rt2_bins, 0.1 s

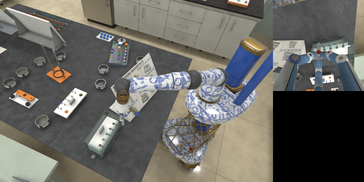R 663 -95 1062, 1 -1 -100, 99 -16 1, 10, tips 0 -12 146, 11 7 146, -11 7 146. Base. Camera 902 367 1924, -36 -52 -78, -85 53 4

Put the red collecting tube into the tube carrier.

0 128 128 128 128 128 128 255 128 128 128 128 128 128 128 128 128 141 129 128
